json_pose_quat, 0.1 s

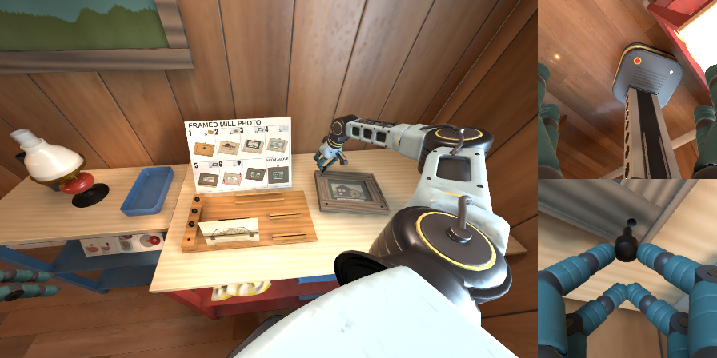R 461 -596 85, 24 -5 -97, 20 98 -1, 14, tips 18 -16 131, 19 15 130, -19 5 131, -19 -7 130. L 393 278 267, 0 0 -100, 32 -95 0, 112, tips 19 66 131, 19 -66 131, -19 -66 131, -19 66 131. Base. Head -36 46. Camera 118 -49 619, 55 -41 -73, -59 -81 0
{"right": {"position": [0.461, -0.596, 0.085], "rotation": [0.120, 0.098, 0.988, -0.014], "gripper": 0.014, "thumb": [0.018, -0.016, 0.131], "index": [0.019, 0.015, 0.130], "middle": [-0.019, 0.005, 0.131], "ring": [-0.019, -0.007, 0.130]}, "left": {"position": [0.393, 0.278, 0.267], "rotation": [0.000, -0.987, -0.161, 0.000], "gripper": 0.112, "thumb": [0.019, 0.066, 0.131], "index": [0.019, -0.066, 0.131], "middle": [-0.019, -0.066, 0.131], "ring": [-0.019, 0.066, 0.131]}, "base": [0.000, 0.000, 0.000], "head": [-0.633, 0.810]}

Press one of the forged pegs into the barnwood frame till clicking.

{"right": {"position": [0.462, -0.594, 0.085], "rotation": [0.120, 0.094, 0.988, -0.014], "gripper": 0.000, "thumb": [0.019, -0.011, 0.129], "index": [0.019, 0.008, 0.128], "middle": [-0.019, -0.002, 0.127], "ring": [-0.019, 0.001, 0.127]}, "left": {"position": [0.392, 0.278, 0.268]}}
